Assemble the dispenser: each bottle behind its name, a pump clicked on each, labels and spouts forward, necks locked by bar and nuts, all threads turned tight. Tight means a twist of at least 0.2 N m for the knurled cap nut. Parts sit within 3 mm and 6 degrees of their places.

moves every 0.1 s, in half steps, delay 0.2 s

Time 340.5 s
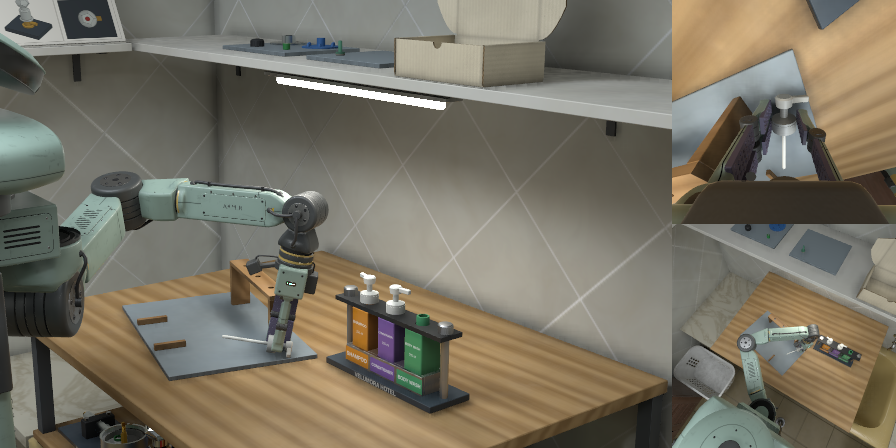C515 R469674691479598500501500400032e394614712

hold
hold
R500498500500500500490
hold
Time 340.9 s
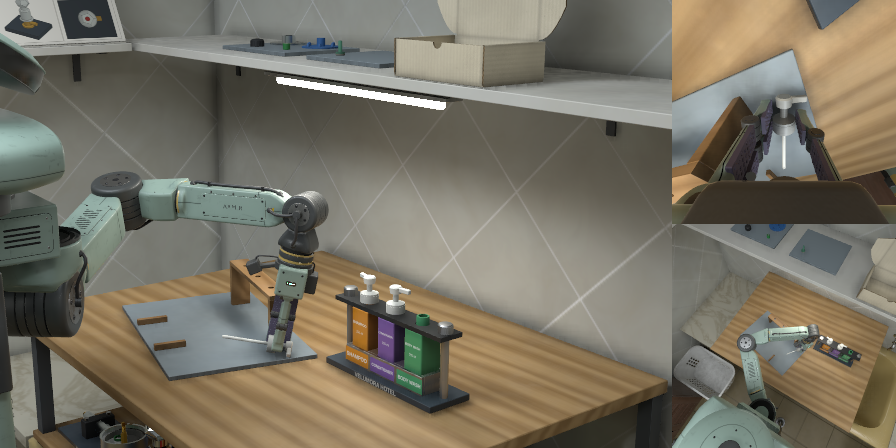C515 R469674691479598500501500400029e394614712

R500500500
hold
hold
hold
hold
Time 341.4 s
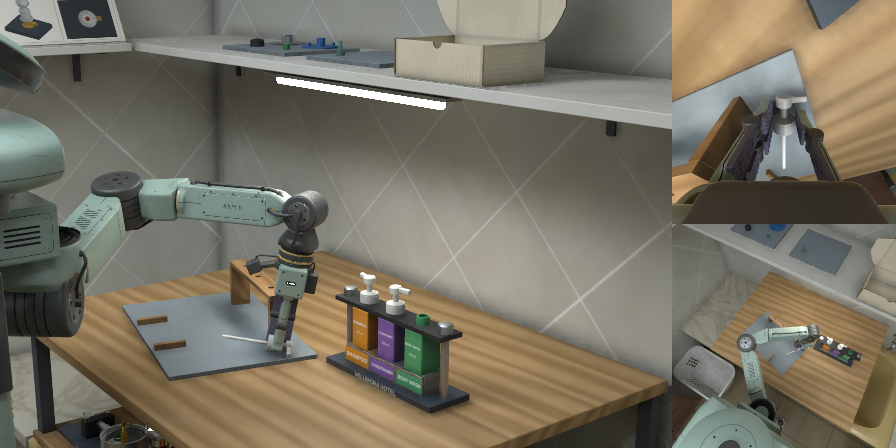C515 R469674691479598500501500400028e394614712

R500490500e499490498
R500476500e498482496
R502456499e498476495
R508440494502498495500e497472493
R526426480508494479500e489462490
R546418466514490463500e483456488
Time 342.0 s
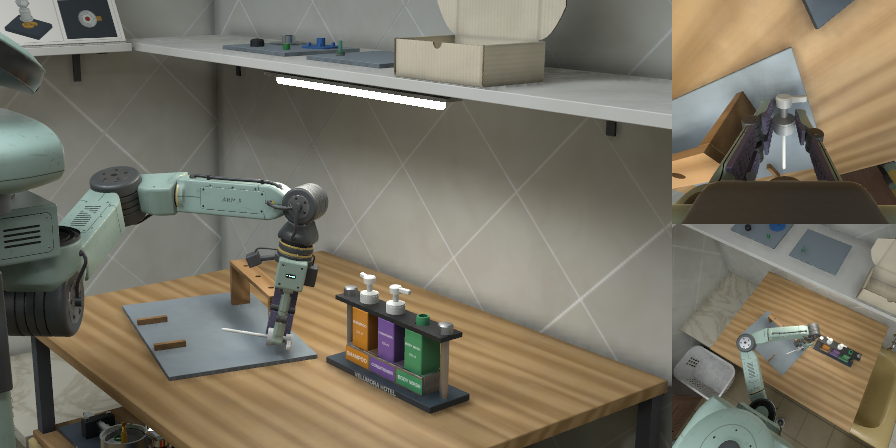C515 R469669691479598500501500400028e394611712

R563414454517486451500e483456488
R569414449518484443500e492476493
R573414447519484439500e503494497
R576416446520484438500e519504498
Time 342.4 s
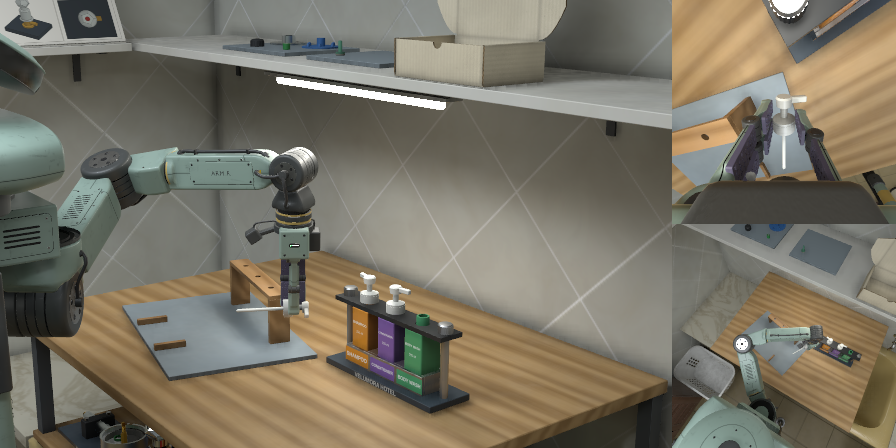C515 R478652684503600509509508401028e392602709

R576424446520484438500e533502496
R577432443520484438500e548506494
R576440444522484437500e560504488
R577450443522484437500e578510482
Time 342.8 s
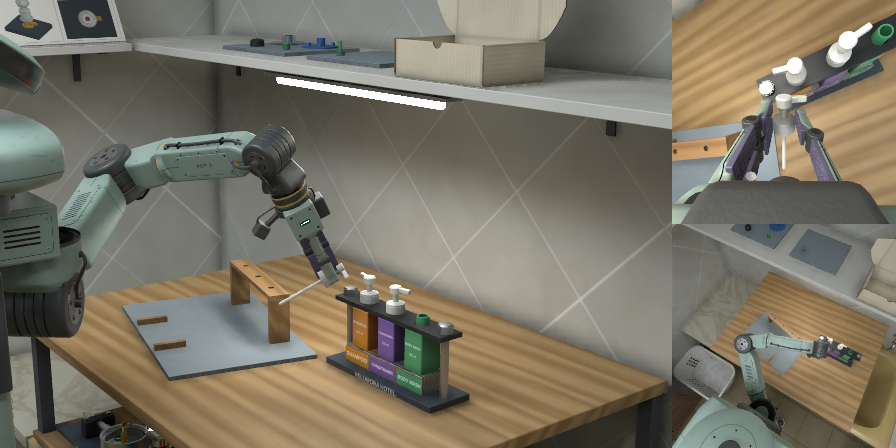C515 R494634673543586526526515405028e395601708

R577460443520484438500e590512475
R576470444521484440500
R577476441522482437500
R573480443521484440500
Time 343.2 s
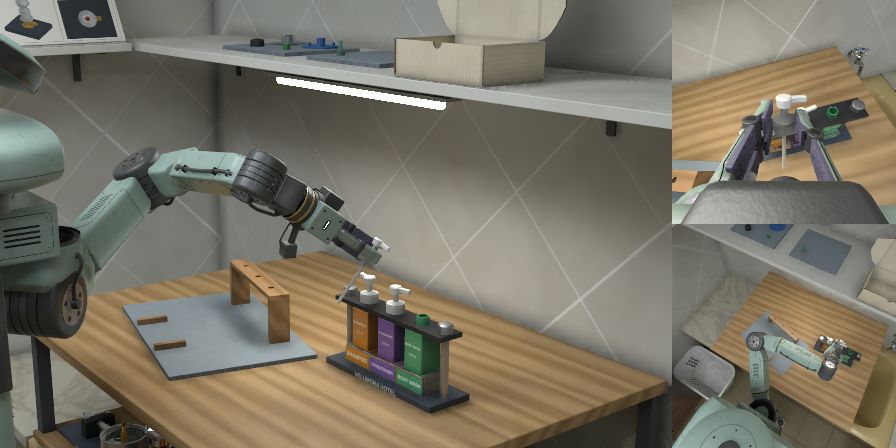C515 R510623661572555544544513411028e411603704

R565488449518486448500e595492433
R550496460516488458500e578498439
R528506479511494475500
R508512494
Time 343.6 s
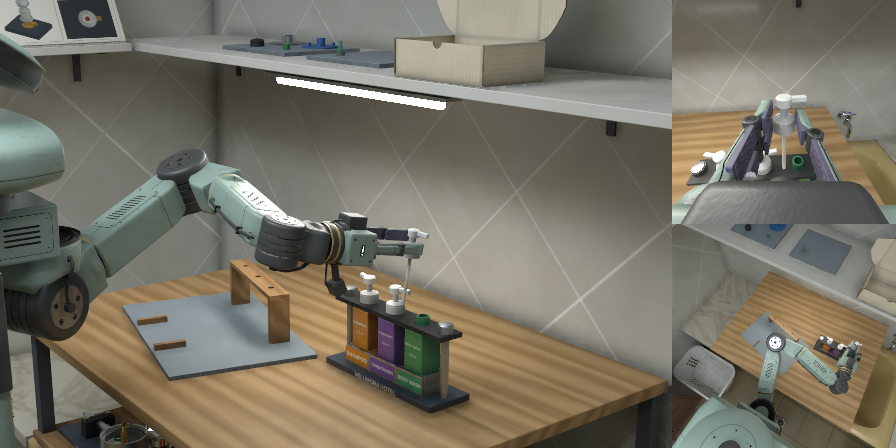C515 R525618648580514558558503418028e432600692

R499510503
hold
hold
hold
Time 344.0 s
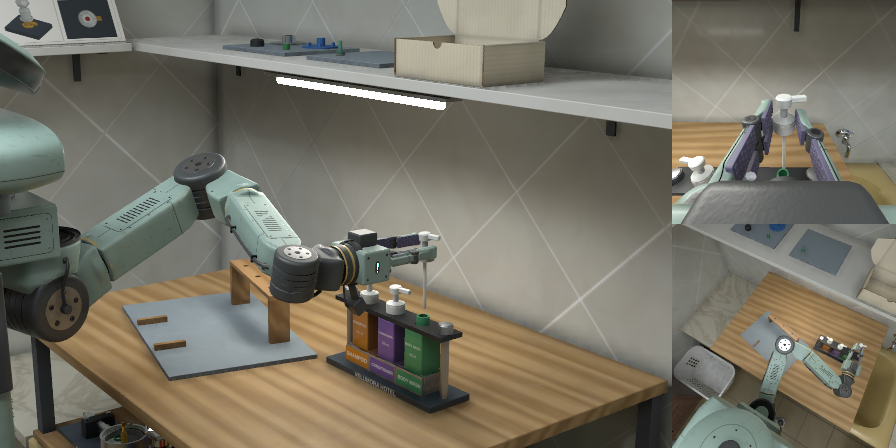C515 R529620646580502560560500420028e438602687

hold
R500506500498498501500
R501514502497498503500
R501528502
R500540500e507514501
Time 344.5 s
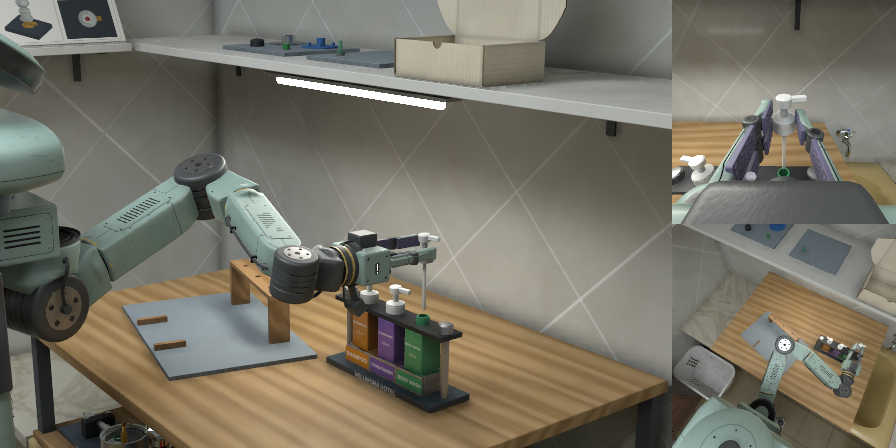C515 R529620646580503560560500420028e438602687

R499552498e511518500
R500558500e514526498
R500564500e515530500
R500564500e516532497
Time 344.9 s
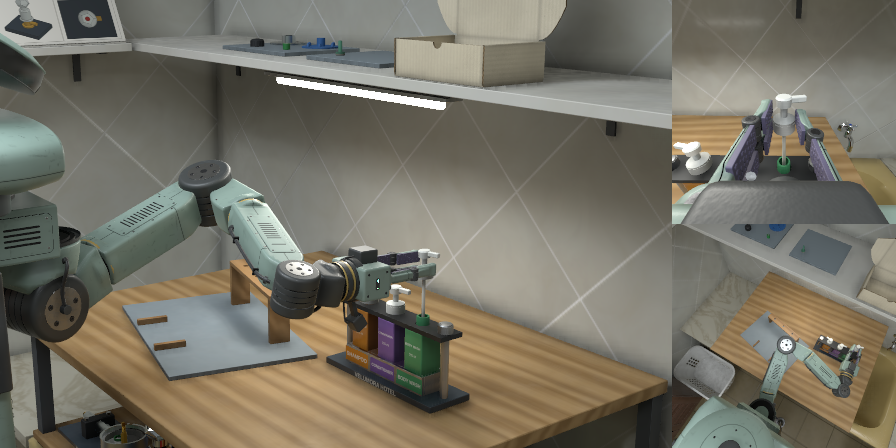C515 R529628646579504561561500421028e440605687

R500548500e511524500
R500532500
R500514500
R500504500
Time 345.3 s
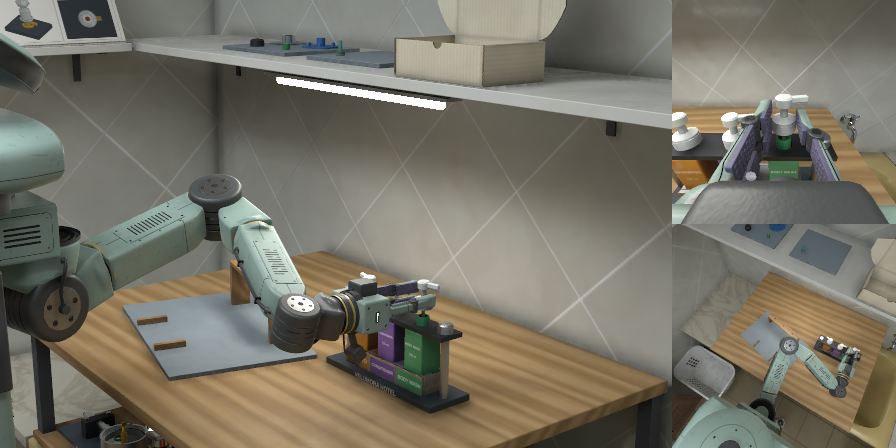C515 R529641646579504561561500421030e443611687

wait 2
R500500500
R500502500
R500506500
R500508500
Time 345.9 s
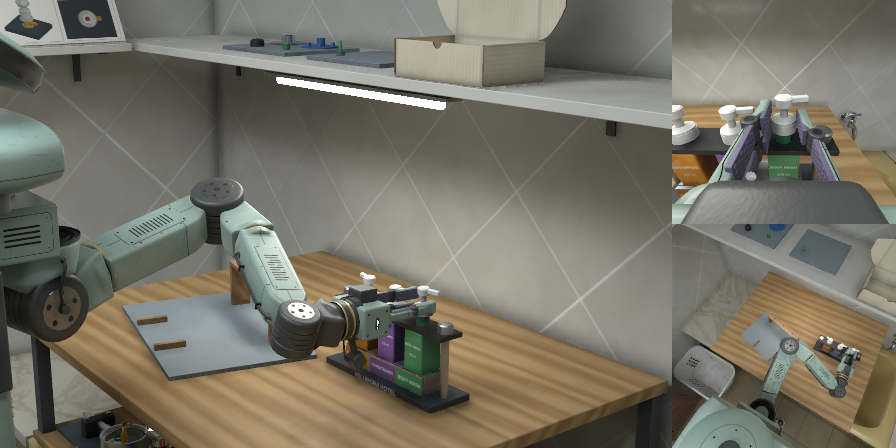C515 R529643646579505561561500421031e443613686

R500510500
R500510500
R500510500
R500508500
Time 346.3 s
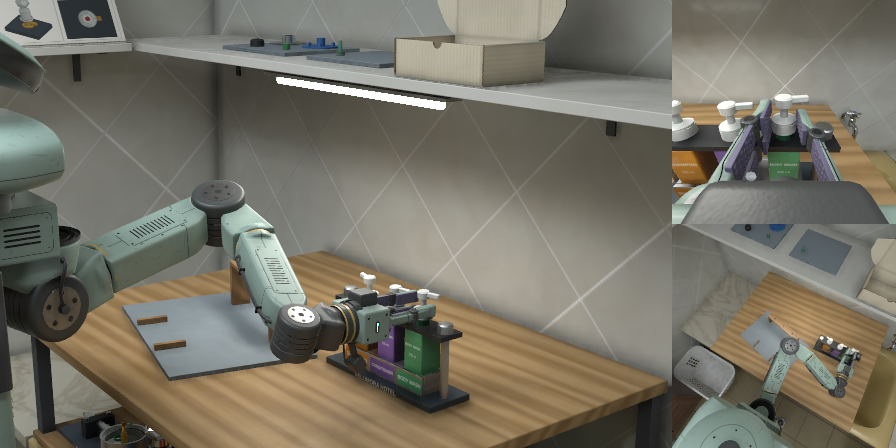C515 R529644646579505561561500421031e444614686

hold
hold
hold
R500500500500500500511
hold
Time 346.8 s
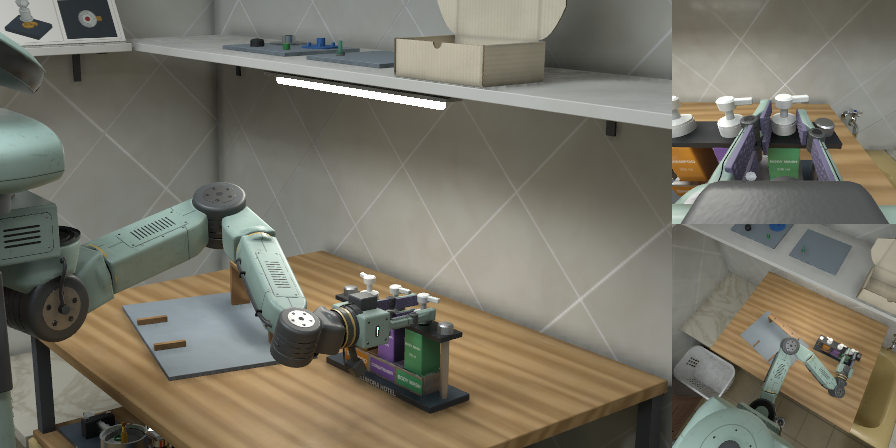C515 R529646646579505561561500421031e444615686

hold
hold
hold
hold
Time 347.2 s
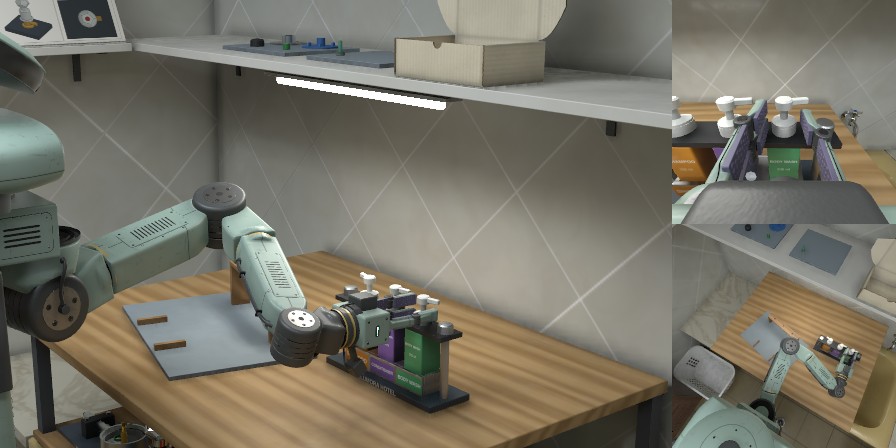C515 R529646646579505561561500421042e444615686

R497498497
R490494492
R479486483501502502500e498486496
R470478476500502504500e498480495
R473466475499508513491e485472505
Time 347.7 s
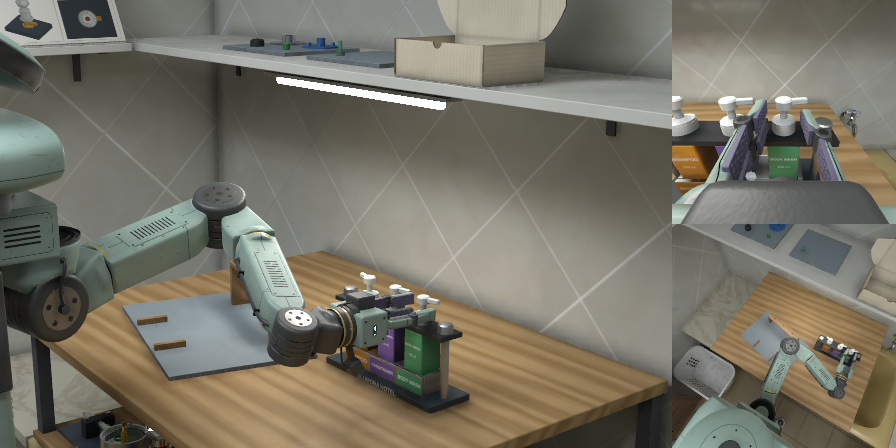C515 R527645645579505561561501420042e444615686

R487454482501518526500e461456520
R503450492500526539500
R514450496501532550500e435474545
R523456498501534555500e450500540
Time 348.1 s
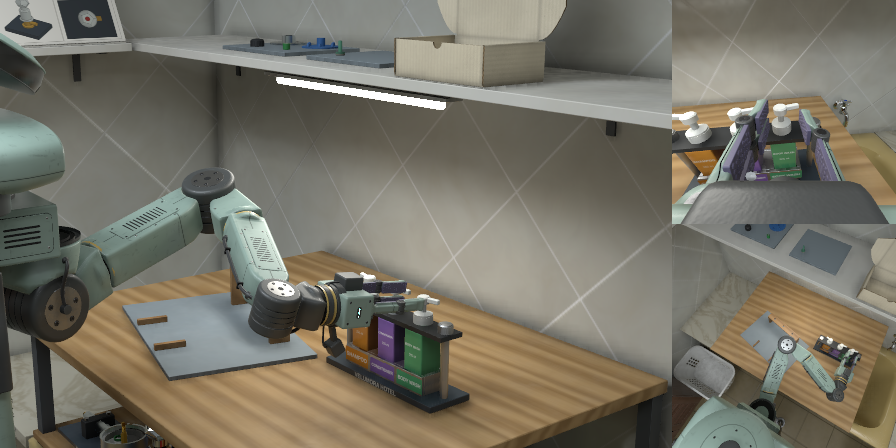C515 R523637640583516553552509415036e440608688

R526464499501536555500
R526474499500536553500
R528482498500536553500
R529492500500536553500
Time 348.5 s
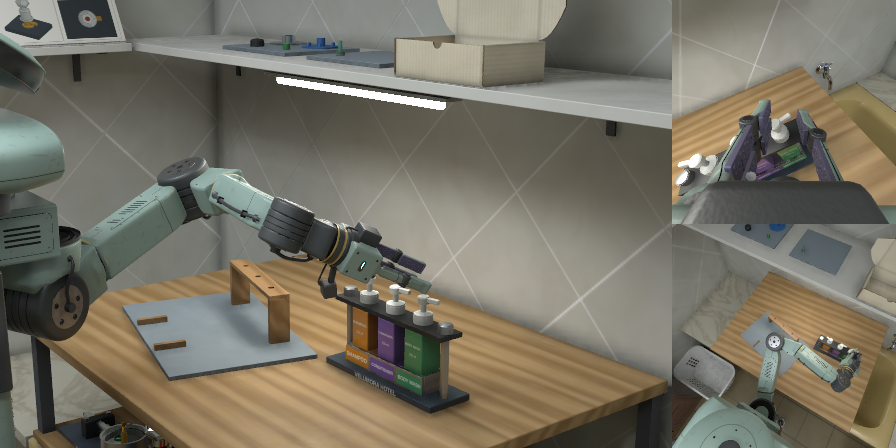C515 R528629640581549533523525406033e430605695

R529502500501538555500
R528510498502538554500
R526518499502536554500
R526526499501536555500
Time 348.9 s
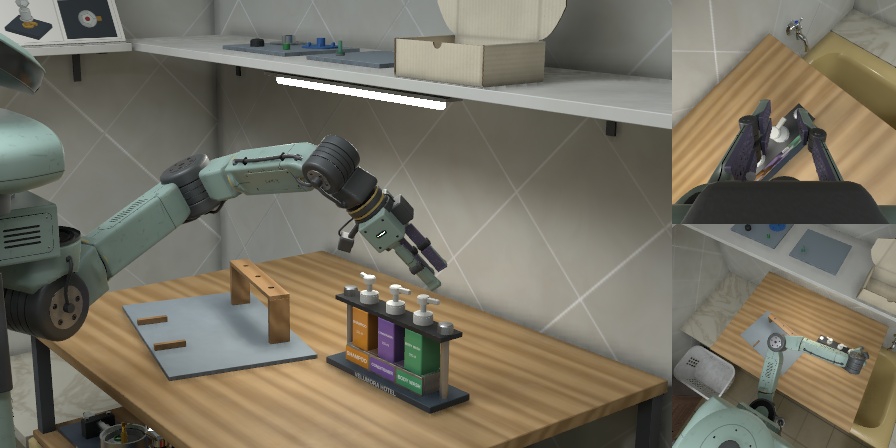C515 R534627640561578513487527405033e432603693

R524534500501536555500
R520542500502536552500e570506422
R518546501503534549500e567502410
R514540502501528541500e558506415
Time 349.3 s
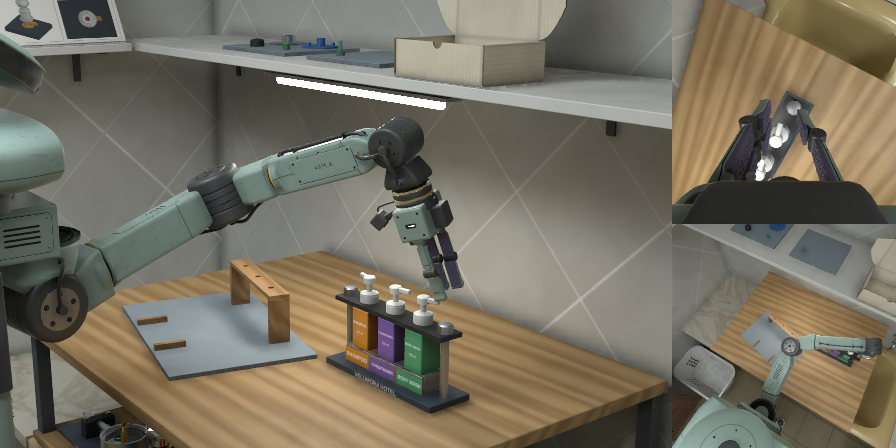C515 R539633639528596501453515413033e445604681

R510528502502518528500
R503518503503510516500
R501508502
R501502502
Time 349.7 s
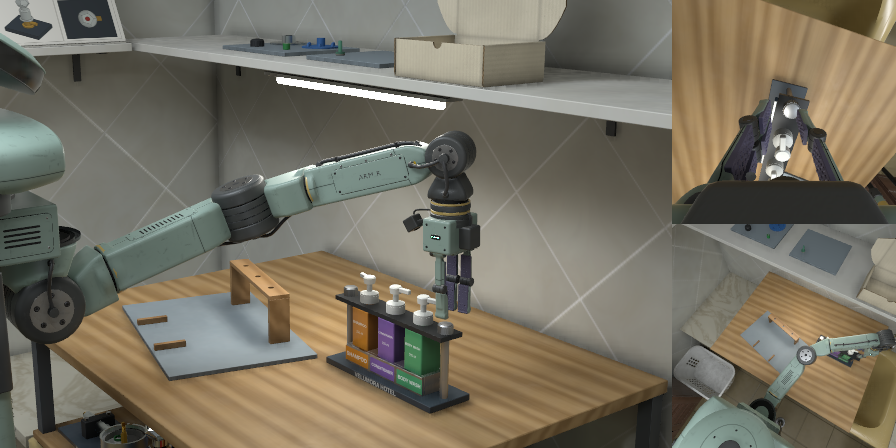C515 R542641639500600499436500423033e457606664

hold
hold
hold
R491500509500502500500
R480500518
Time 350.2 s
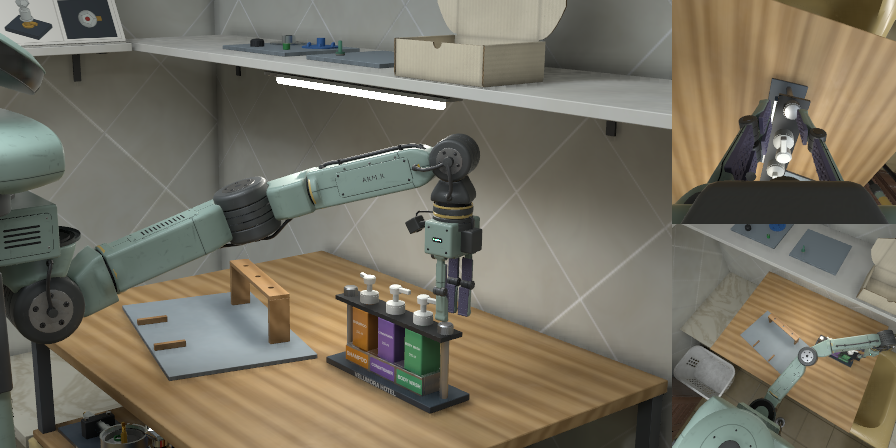C515 R542641640500600500436500423033e458606662

R472500526
R469500525
R471502524
R475502522
